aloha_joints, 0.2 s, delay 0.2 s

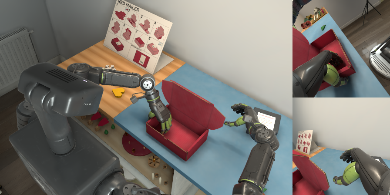R joints 62 42 -55 61 119 -46 -10, 655 -200 1008, 2 76 -65, 95 18 24, 65, tips 15 7 124, 21 87 125, 4 87 126, -13 87 122, -27 89 109. L joints 74 29 -86 81 104 -63 -43, 471 51 881, -13 8 -99, 0 100 8, 49, tips 15 -15 124, 21 -78 125, 4 -79 125, -12 -79 121, -28 -81 109. Torso joints 437. Base. Camera -141 -454 1893, 51 47 -72, 68 -74 0
[1.290, 0.514, -1.503, 1.421, 1.816, -1.104, -0.750, 0.51, 0.015, -0.015, 0.124, 0.021, -0.078, 0.125, 0.004, -0.079, 0.125, -0.012, -0.079, 0.121, -0.028, -0.081, 0.109, 1.090, 0.734, -0.955, 1.065, 2.079, -0.796, -0.174, 0.67, 0.015, 0.007, 0.124, 0.021, 0.087, 0.125, 0.004, 0.087, 0.126, -0.013, 0.087, 0.122, -0.027, 0.089, 0.109, 0.437, 0.000, 0.000, 0.000]

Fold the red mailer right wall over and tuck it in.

[1.288, 0.507, -1.509, 1.414, 1.812, -1.107, -0.749, 0.48, 0.014, -0.020, 0.123, 0.021, -0.079, 0.125, 0.004, -0.083, 0.127, -0.012, -0.079, 0.121, -0.028, -0.081, 0.109, 1.024, 0.866, -0.970, 1.339, 2.032, -0.699, -0.030, 0.52, 0.015, 0.015, 0.124, 0.021, 0.078, 0.125, 0.004, 0.078, 0.126, -0.013, 0.077, 0.122, -0.028, 0.079, 0.109, 0.437, 0.000, 0.000, 0.000]
